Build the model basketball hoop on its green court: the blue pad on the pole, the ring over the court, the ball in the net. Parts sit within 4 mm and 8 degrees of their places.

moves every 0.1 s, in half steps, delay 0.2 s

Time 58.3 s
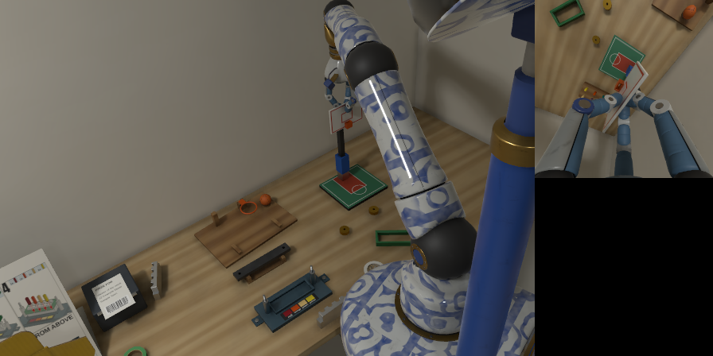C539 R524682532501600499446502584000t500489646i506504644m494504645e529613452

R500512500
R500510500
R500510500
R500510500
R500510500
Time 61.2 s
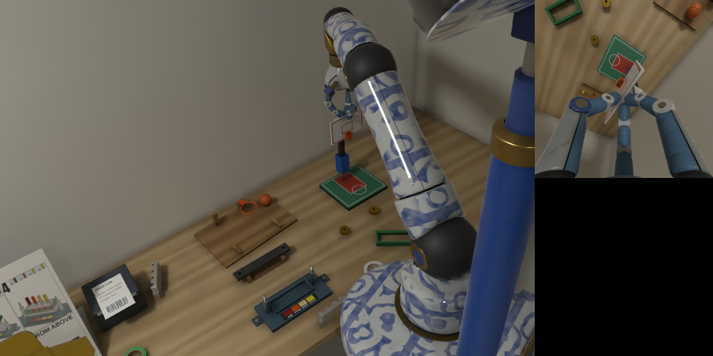C539 R524686532501600499446502584006t500486646i508506645m492505645e528613452

R409500450t500483500i518510501m482510501
R403516450502498500500t500483500i518510500m483510500
R401530452502498502500t500484500i516510500m484509500
R403538456t500490500
R404546462500496502500
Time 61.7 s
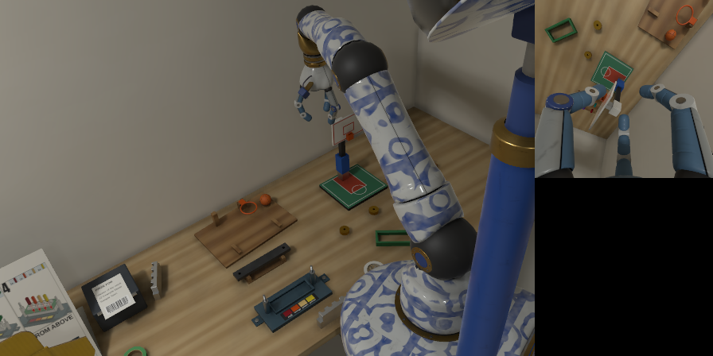C539 R506680523501600500444500583060t500460647i532518647m468519647e521607444

R408554468502496502500i503501500
R413564477
R415570481502498502500
R419576487502496504500
R420578491
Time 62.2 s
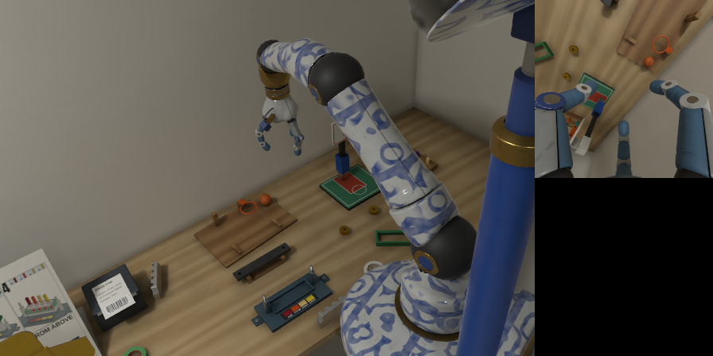C539 R480694514500600502442499582083t500450647i543525647m457525647e511610440

R422578491502498502500
R422578491504498502500
R428580492
R440578494502498502500
R460572496
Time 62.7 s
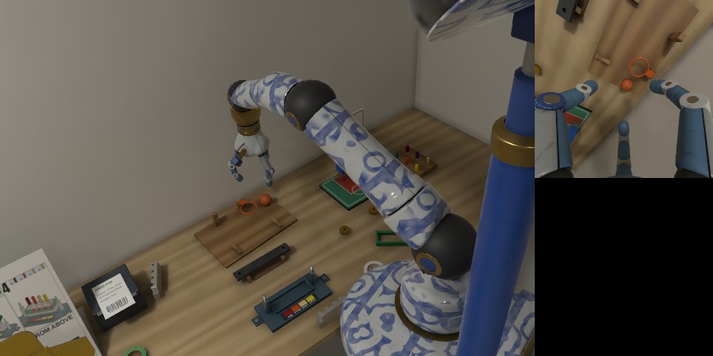C539 R458715511499600503440497580083t500450647i543525647m457525647e499624443

R480560499502498502500
R494540502
R500524502
R500512500
R500506500
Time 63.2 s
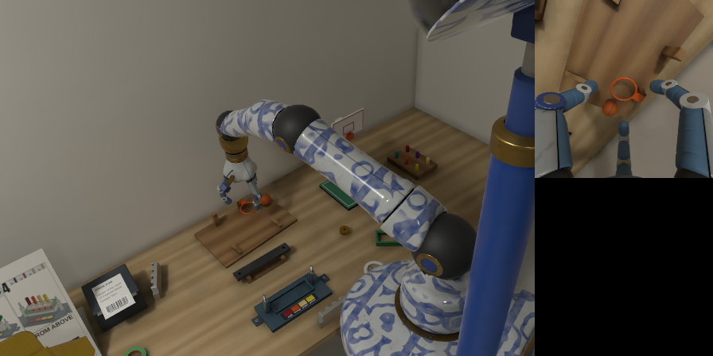C539 R449732510498600504439495579083t500450647i543525647m457525647e492636446

hold
hold
hold
R502508500500500502500t500503500i497499500m502499500
R502520502t500508500i493496500m507496500
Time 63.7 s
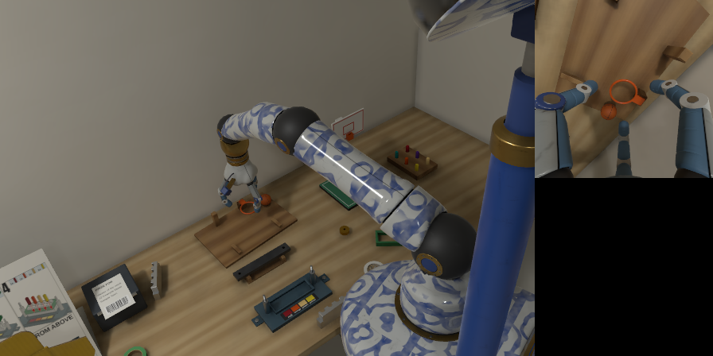C539 R449734510498600504439495579083t500450647i543525647m457525647e492637446

R502526502t500512500i490494500m510494500
R500528502t500512500i490494500m510494500
R500524500t500512500i489494500m511494500
R498518500t500502500i498499500m502499500
R500510500t500505499i494497498m507496498
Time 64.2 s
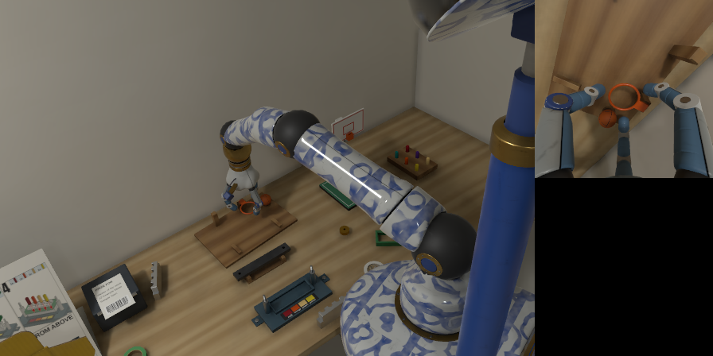C539 R449740510497600504439495579059t500463647i533519647m467519647e492640447

R500504500t500503500i498499500m503498500
Rt500505500i496498500m505497500
Rt500501500i499500500m501500500
Rt500504498i495497498m505497498
hold
Rt500505499i494496499m506496498
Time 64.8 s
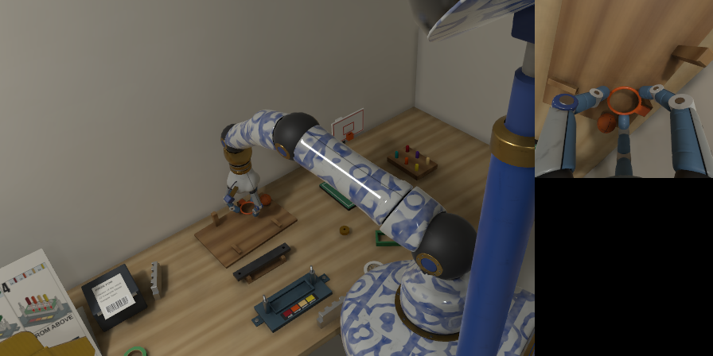C539 R449742510497600504439495579048t500468647i528517647m473516647e492642448

hold
hold
hold
hold
R500486500
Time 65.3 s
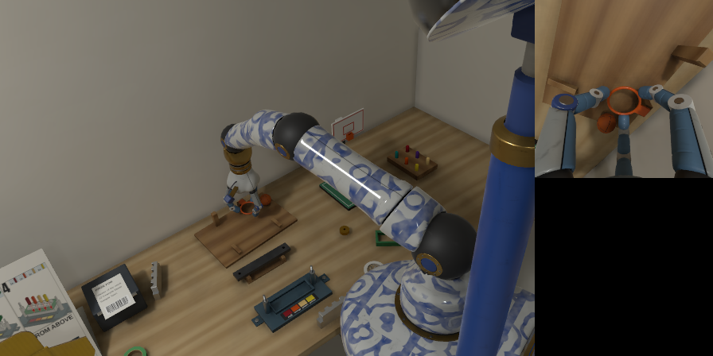C539 R449742511497600504439495579046t500469647i527516647m473515646e492642448

R500472500
R500464500
R502458498e501474484
R513442491500502500500
R523426481
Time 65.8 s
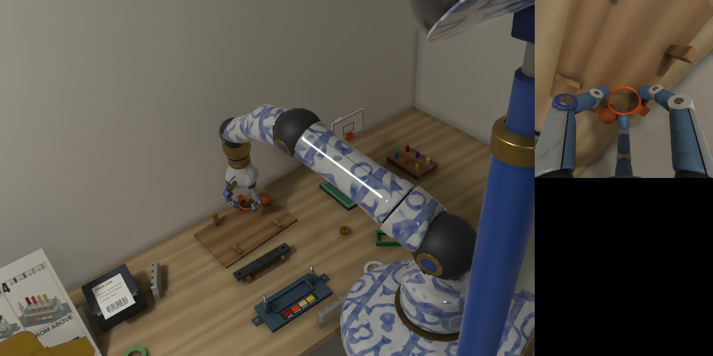C539 R449736511497600505439494579046t500469647i527516647m473515646e492639447

R540416472500504500500
R551414461500506500500
R557414455
R559414454498504498500
R561414456498506498500
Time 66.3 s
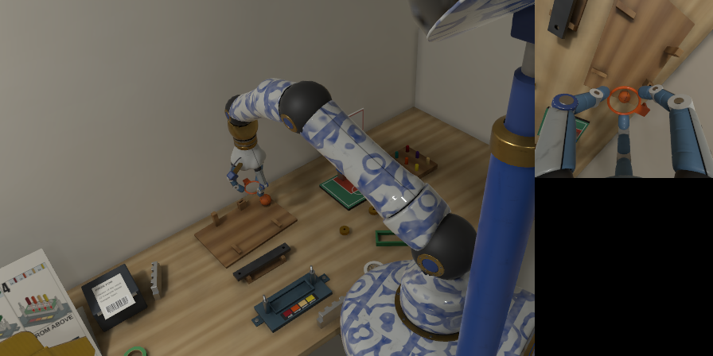C539 R458715503496600505442493581046t500469647i527516647m473515646e498620438

R559416456498506498500
R553424459498506498500
R546434467
R534452476498502498500
R523468483498502498500
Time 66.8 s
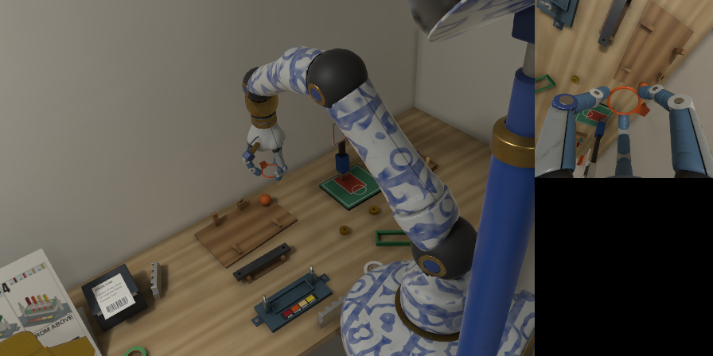C539 R473694492496600505446493584046t500469647i527516647m473515646e511600425

R511482491
hold
hold
hold
R502500500 B499498500
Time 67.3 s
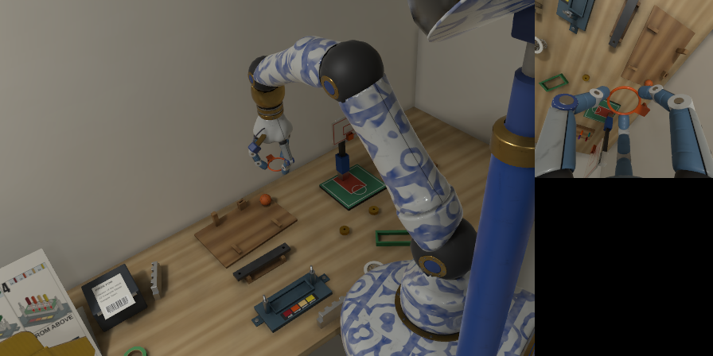C539 R477688489497600505447494584046t500469647i527516647m473515646e516595420

B497494500
B493488500
Ri495495498m505498499 B489481500
B485474500
B483469500
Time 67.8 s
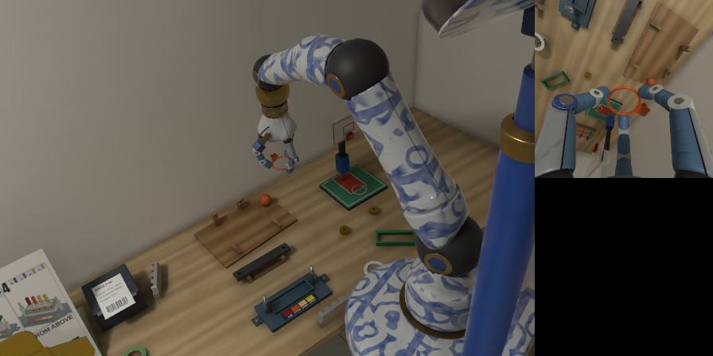C539 R481688490497600505447495585046t500469647i527516647m473515646e519595421

B480464500
B478462500
B477459500
Ri494497498m505496499 B476457500
B476457500
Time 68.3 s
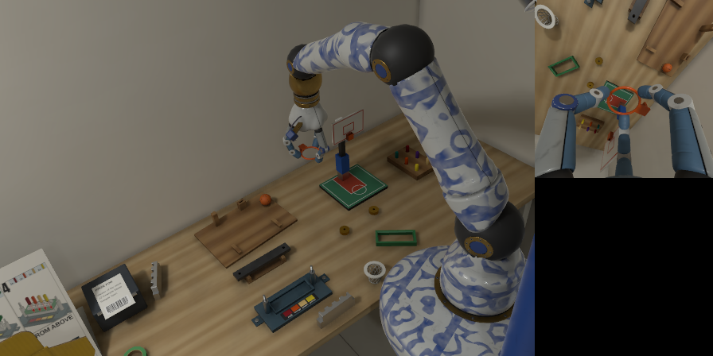C539 R501688497497600505447495585047t500469647i528515647m474516647e537595427

B476458500
B478461500
R498500500 B479463500
B482467500
B485472500
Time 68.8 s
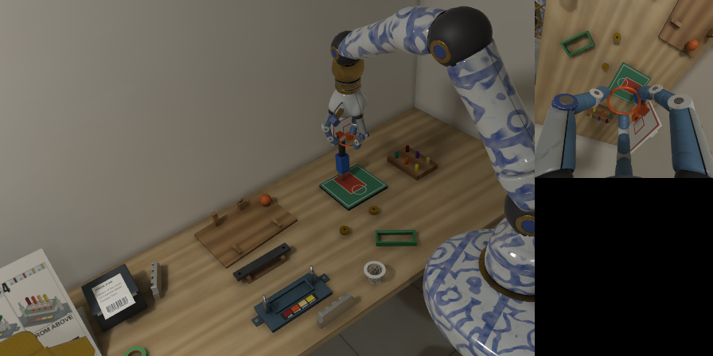C539 R525688506497600505447495585046t500468647i527516646m473515647e562595436

B488478500
B491484500
B495491500
hold
hold
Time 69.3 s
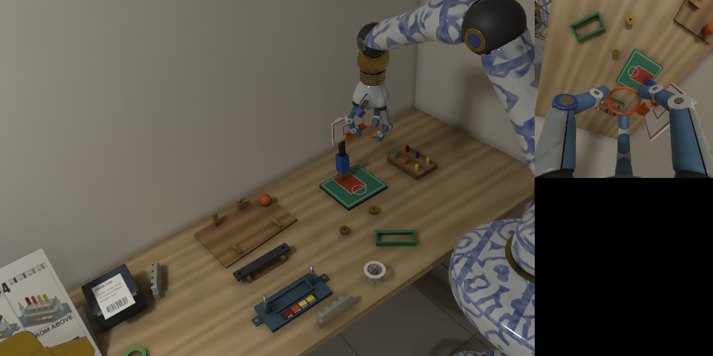C539 R538688511497600504447495585046t500468647i527516646m473515647e577595442

hold
hold
R491502513
R482504525
R478516531
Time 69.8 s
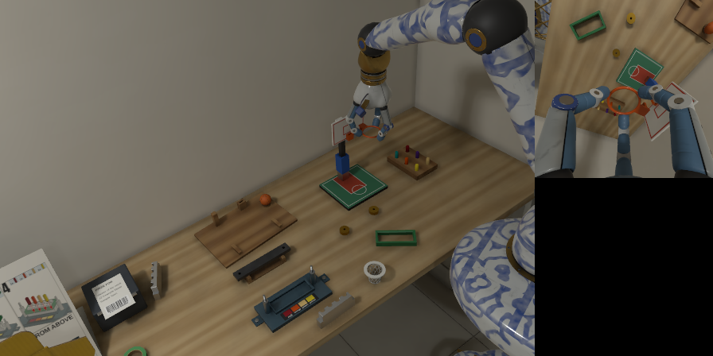C539 R538688512497600505447495585046t500468647i527516646m473515647e577595442

R480526529
R487526519
R496520508
R500510500
R500506500
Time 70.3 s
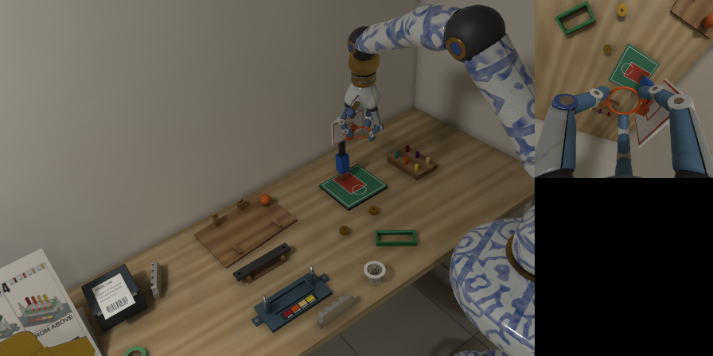C539 R534693518498600504447495585046t500468647i527516646m473515647e572601448

hold
hold
hold
R498500502
R496502506
R496504508
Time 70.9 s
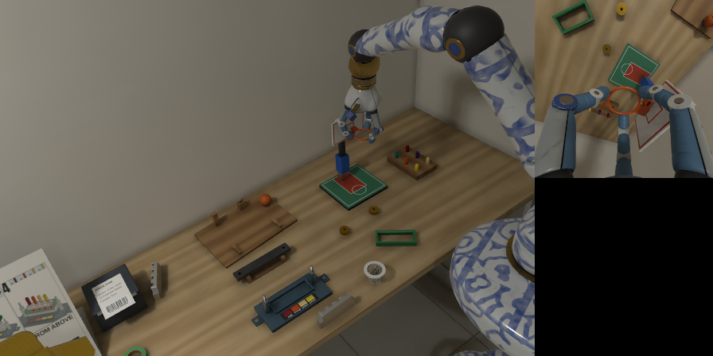C539 R534694518497600505447495585046t500468647i527516646m473515647e572601449

R495504510498500500500
R496506508
R494506508
R496506508
R498508508
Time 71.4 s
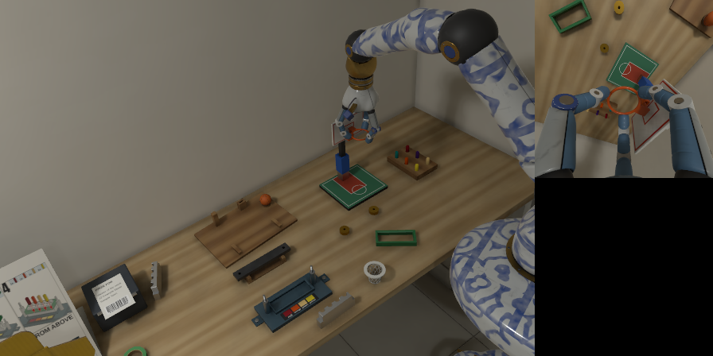C539 R532695520497600504447496585046t500468647i527516646m473515647e570603451

R498510506
R498510502
R500510500
R500510500
R500510500
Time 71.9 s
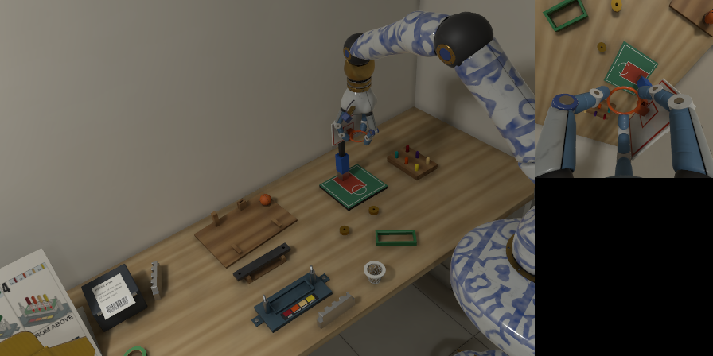C539 R531698521497600504447496585046t500468647i527516646m473515647e569605452

R500512500
R500512500
R500508500
R500504500
hold
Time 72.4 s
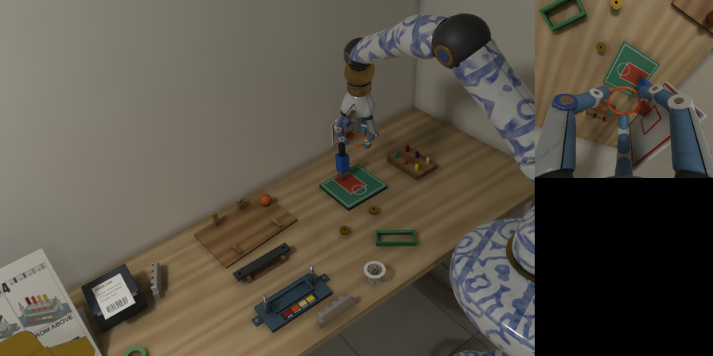C539 R531701522497600504447496585046t500468647i527516646m473515647e568606453

hold
Rt500504499i496497499m504497499
R500498500t500502500i499499500m502499500
Rt500499500i501500500m500501500
R500496500t500499500i501501500m499501500
R502486498t500498500i501501500m498501500
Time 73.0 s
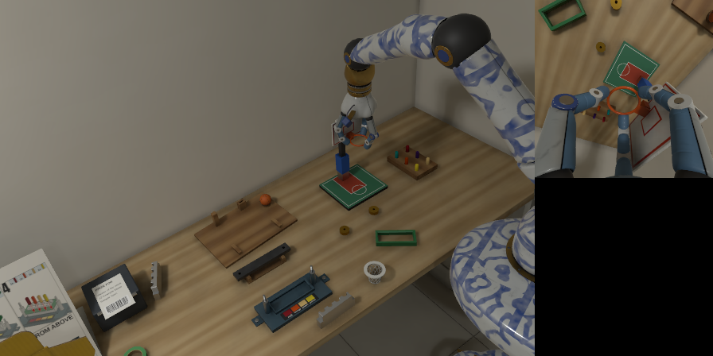C539 R531701522497600504447495585047t500468647i528516647m473515647e568606453

R502472494t500498500i502501500m498501500
R507456482t500495500i504502500m495503500
R510450469t500491500i509505500m491505500
R512474439498498500500t500486499i513508500m487507499
R512504411m489507499
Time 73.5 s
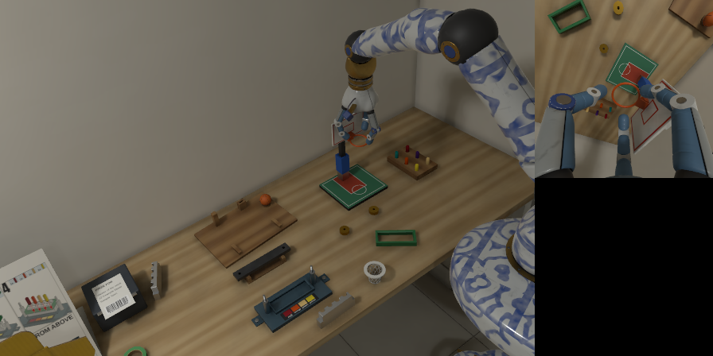C539 R532694519497600504447495585056t500463647i531518647m469518647e570603451

R512524399498498498500
R515532393m497502500
R513536393498498498500t500499500
R511536394496498498500
R505540396
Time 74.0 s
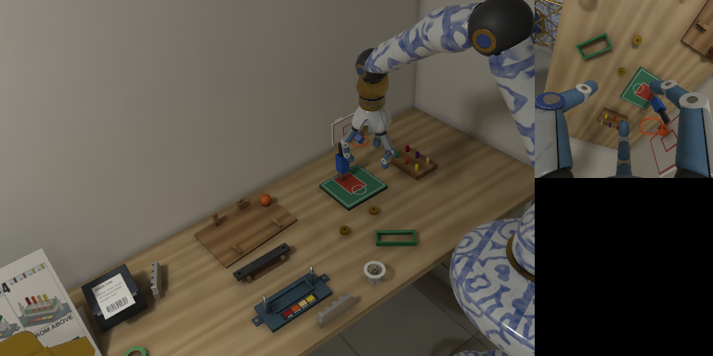C539 R535697494498600503446496584083t500450646i543525647m457525647e578593437

R501542396498498498500
R494544397498498498500
R488548399
R480552403496498500500
R474556406496498498500
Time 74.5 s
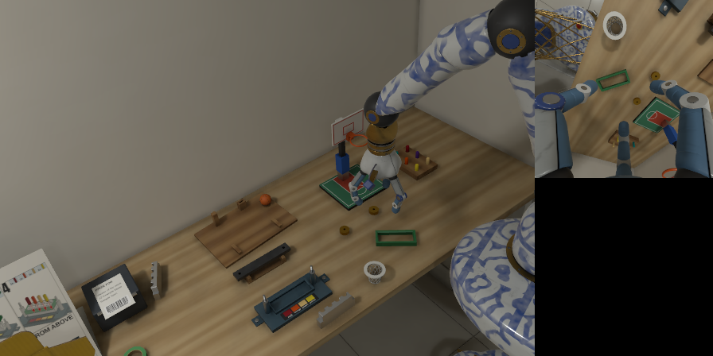C539 R535709466499600502444498583084t500450646i543525647m457525647e581589427

R471560416
R474564428
R483560455
R491556477498498502500
R497540492
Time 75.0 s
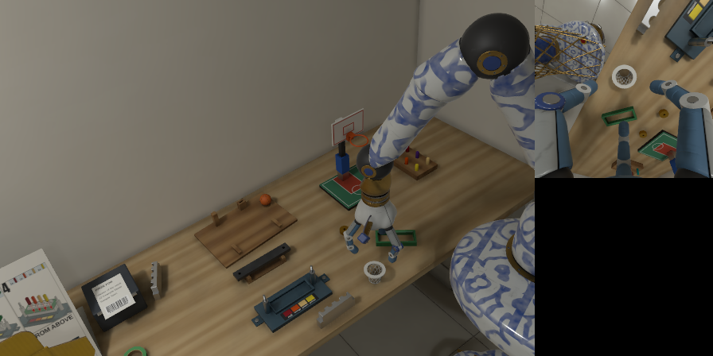C539 R529725444500600501443500582084t500450646i543525647m457525647e570594423

R500524498
R500512500
R500506500
hold
hold
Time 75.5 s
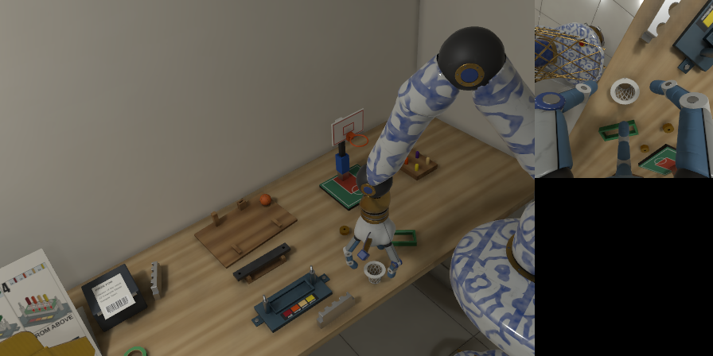C539 R528733442500600500443500582084t500450646i543525647m457525647e563599424

R500500502
hold
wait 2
R500508500t500506500i495497500m505497500
R498518500502502500500t500511500i490494500m510494500
R498524502t500512500i490494500m510494500
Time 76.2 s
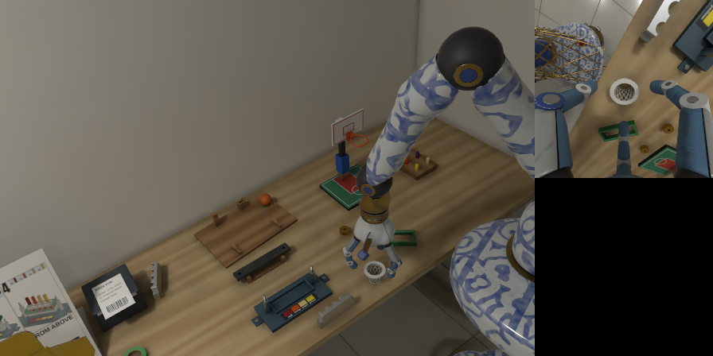C539 R528733442500600500443500582083t500450646i543525647m457525647e562599425

R498526502t500512500i490494500m511494500
R500522500t500512500i490494500m511494500
R500516500t500503499i496498499m504498499
R500510500t500504499i493496498m506496498
Ri498499499m502498499
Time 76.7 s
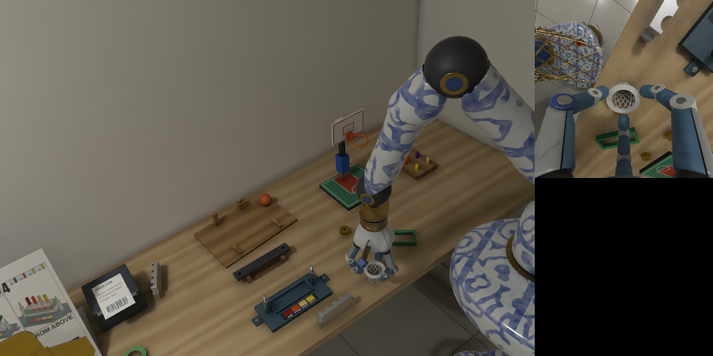C539 R527740443500600501444499583049t500469647i529516647m472516647e558602426

Rt500506499i494497499m506497499
Ri495497499
Rm506497499
Ri495496499
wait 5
R500488500
R500474500
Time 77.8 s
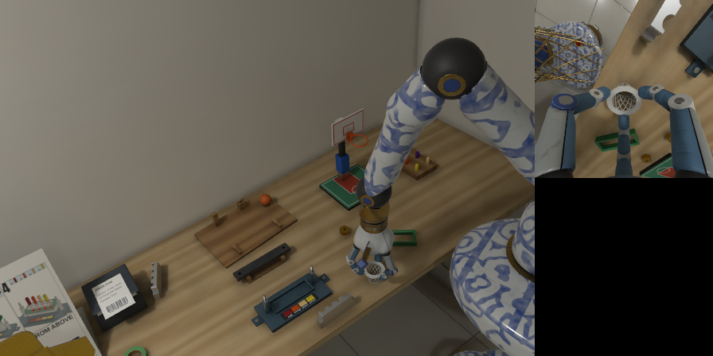C539 R527740443500600501444499583047t500469646i528516646m473516646e557603426

R502456506
R503444514
R504436538502502500500
R506432565
R507432585502502500500e540478508
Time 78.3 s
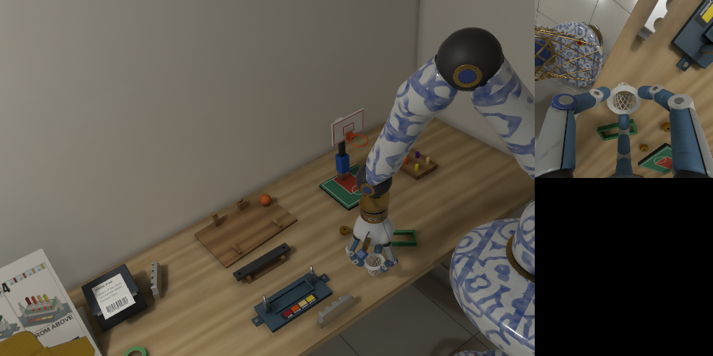C539 R528732444499600501443499582047t500469646i527516647m473516646e563598424

R508436593504502500500e533484512
R508440593e529488518
R510440595504500502500
R508440595504502502500
R508440593
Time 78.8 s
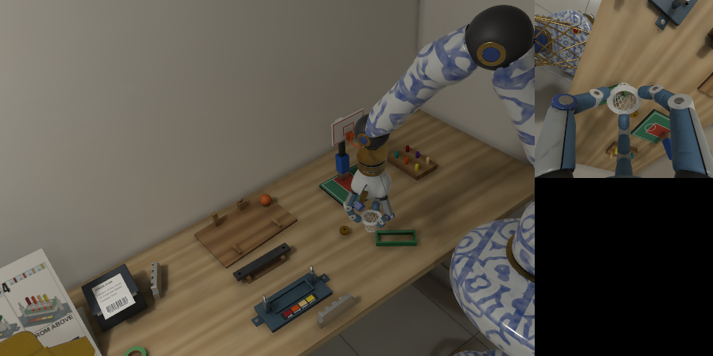C539 R529716463499600503445497583047t500469646i527516647m473516646e574593428

R508440593504502500500
R510440595504502502500
R508440595504500502500
R508440595504500502500
R508442591504502502500
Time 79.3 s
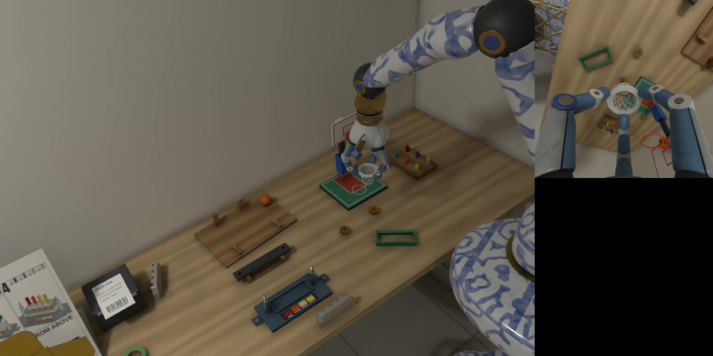C539 R532698491497600505446494584047t500469646i527516647m473516646e578592434

R507450587
R499478572
R492502558502500500500
R492514536m505496498
R493514518
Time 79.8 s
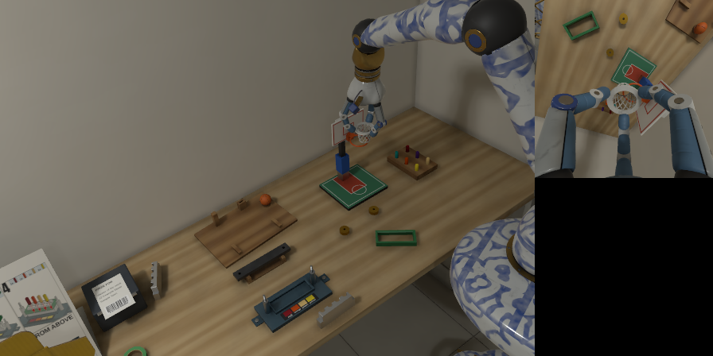C539 R534685514496600507447492584047t500469646i527516647m473516646e576596443

R496508508
R498506502
R500502500
R500500500
hold
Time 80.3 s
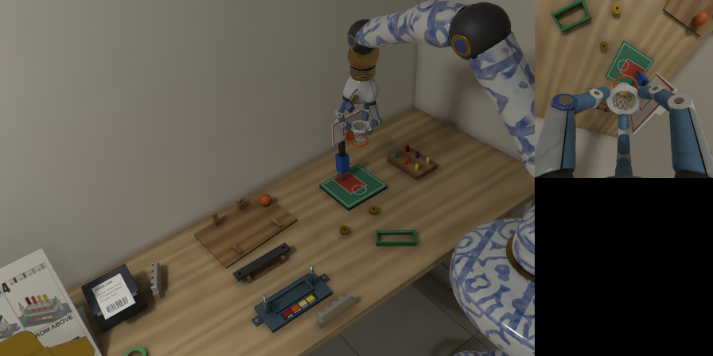C539 R532688519496600508447491584046t500469646i527516647m473515646e574599447

hold
R500512504502502504500
R498526508502502506500
R498534508502500504500
R498536506
R498534502
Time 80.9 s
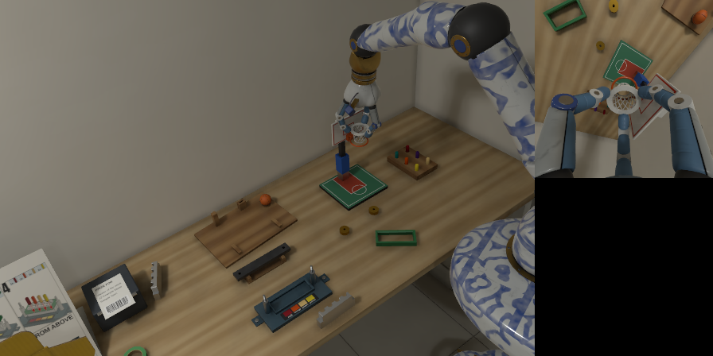C539 R532691520494599509448489585046t500469646i527516647m473515646e573600448

R498528502
R500520502
R500514502
R500506500
hold
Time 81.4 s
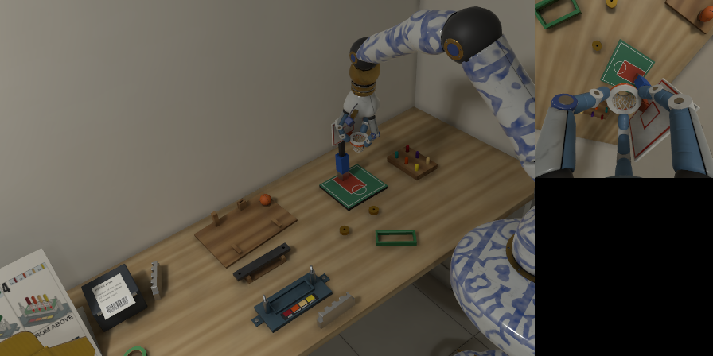C539 R532699521493599509447489584046t500469646i527516647m473515646e572602450

hold
hold
Rt500503499i496497498m504497499
R500498500t500501500i499499500m501499500
R500496500t500499500i501500500m499500500
R502494498t500499500i501501500m499501500
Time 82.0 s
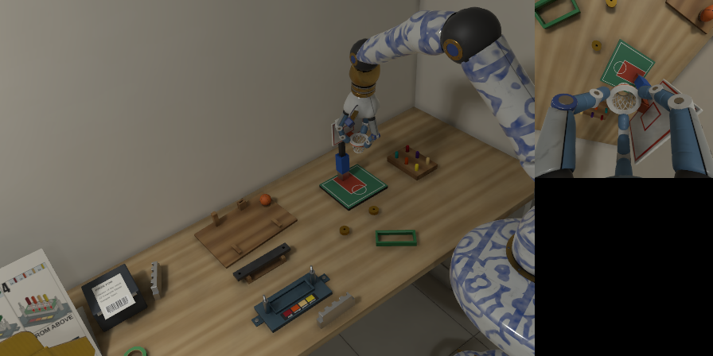C539 R532700521493599509447488584046t500469646i527516646m473515646e571602451

R504486496t500498500i502501500m498501500
R504474494t500498500i502501500m498501500
R507454490t500494500i505503500m495503500
R505438486500502502500t500492500i507504500m493504500
R489428481498508506500
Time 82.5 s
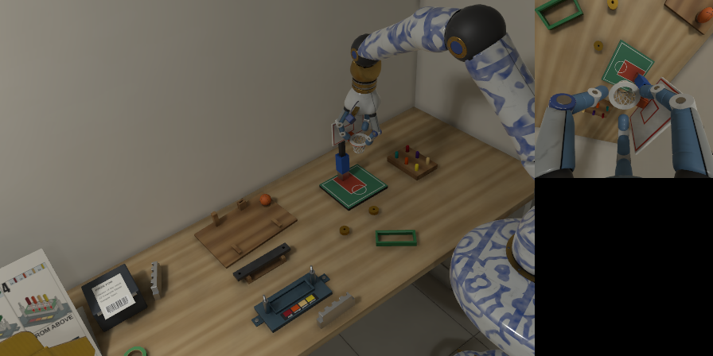C539 R532695520493599509448488584052t500466646i530517647m470517647e573601449

R467428476496516508500
R436456468493522510500m499501500
R412492460493524514500
R400518460493524514500
R400530464493524514500
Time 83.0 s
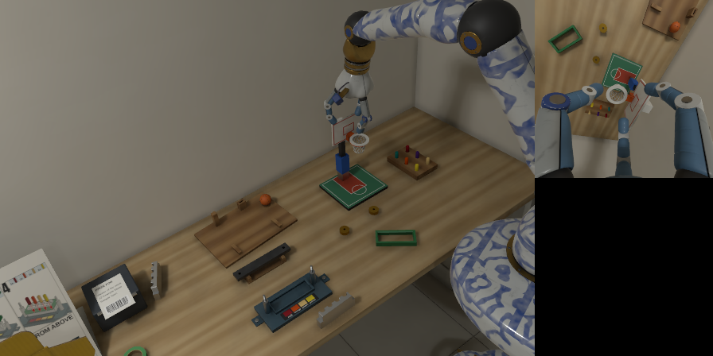C539 R526680515488599508458488590067t500459646i536521647m464520647e575597443

R403544476493526516500
R409556488493526516500
R414566503493524516500
R421574515495524516500
R426580523495524516500
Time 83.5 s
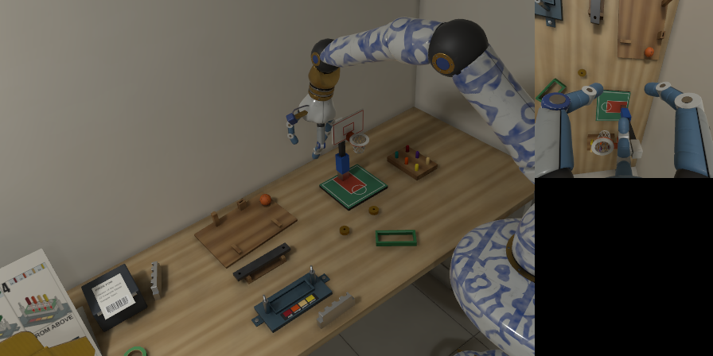C539 R496691507476597506484490598067t500459646i536521647m464520647e564604444

R430584530495524516500e452570531
R432586532495524516500
R434586532495524514500
R440584530495522514500
R446582527497518512500
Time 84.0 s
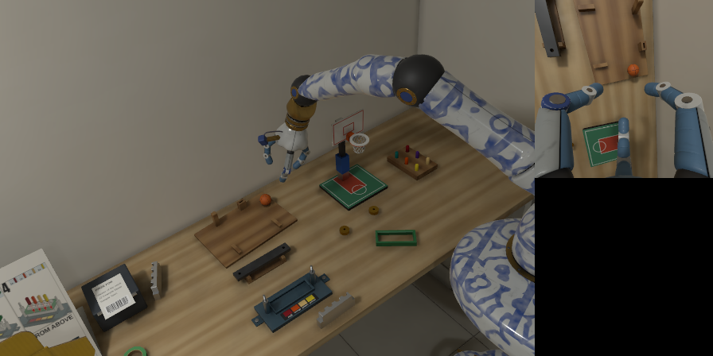C539 R476713513466594506507496600067t500459646i536521647m464520647e551622452

R461574520499512508500
R475560512500506506500
R490542507
R496526504
R498514502
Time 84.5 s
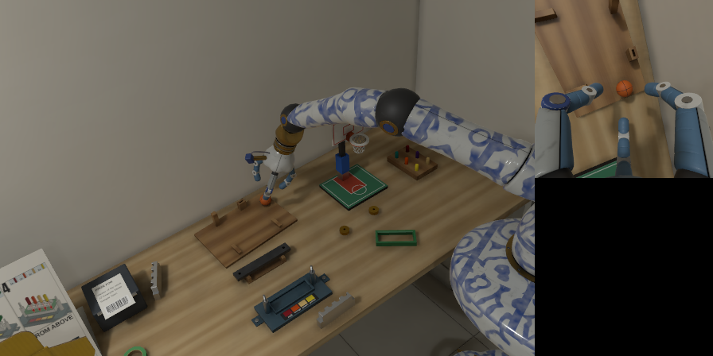C539 R465732518461592508518499598067t500459646i536521647m464520647e544642459

R500506502
hold
R500500500
hold
R500500500
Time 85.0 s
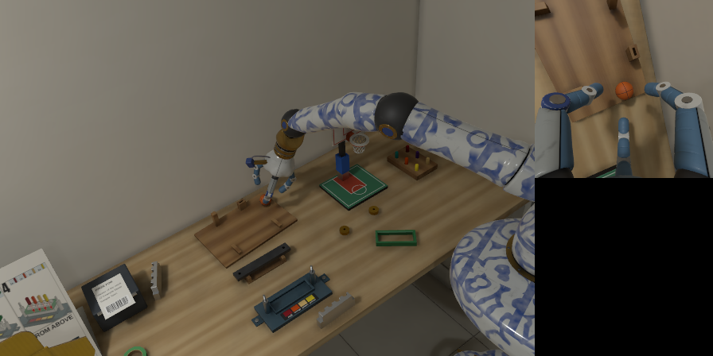C539 R465735518460591508518499598067t500459646i536521647m464520647e543645460

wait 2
R498510502t500502500i497499500m503499500
R494520506t500508500i493496500m507496500
R492528505502500500500t500512500i489494500m511494500
R490528505t500512500i489494500m511494500
R490526503t500512500i489494500m511494500
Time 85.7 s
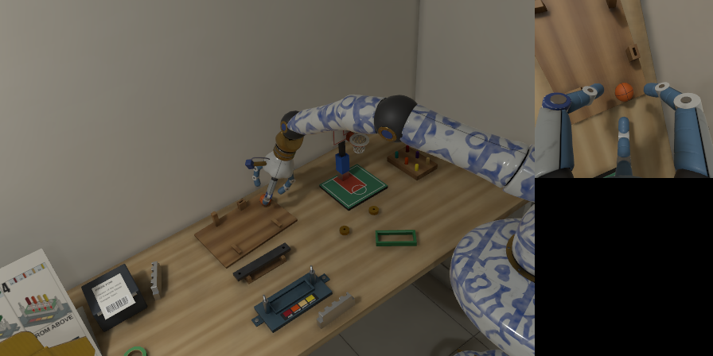C539 R464737519460591508518499598062t500461646i534520647m466519647e543648461

R492520503t500512500i489494500m511494500
R494510500t500512500i489494500m510494500
Rt500502499i497498498m503498498
R500502500t500502498i496497497m504498497
Rt500502497
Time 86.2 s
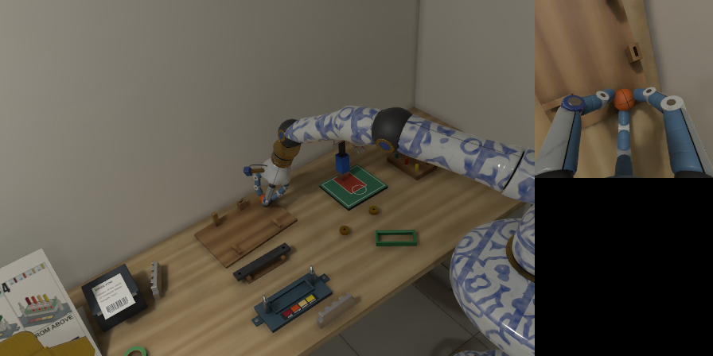C539 R462742520460591509518498598029t500478648i520512648m481511648e542655462

Rm503498498
hold
hold
hold
hold
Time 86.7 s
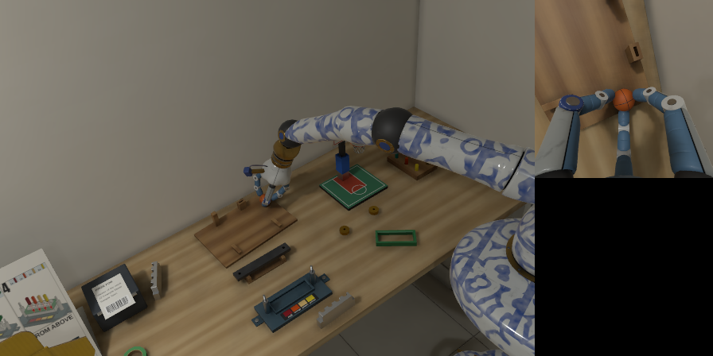C539 R462743520460591509518498598030t500477646i520511646m481511646e542655462

hold
hold
R500488500
R500474500
R504456498500500498500
R510446497500498498500
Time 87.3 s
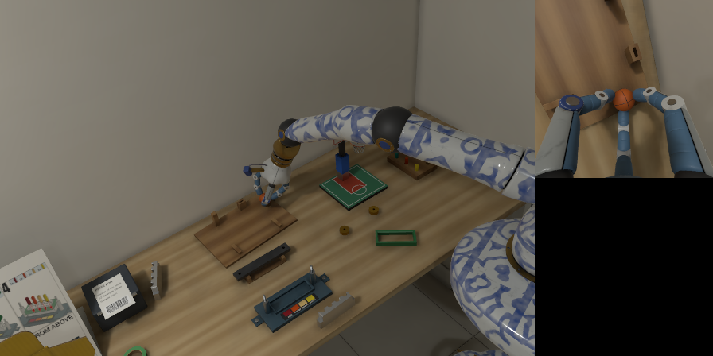C539 R462741520460591509518498598030t500477646i520511646m481511646e542654462

R525432488502492494500
R543424481503486490500
R560422472503480488500
R568424468505478488500
R570426466505478486500
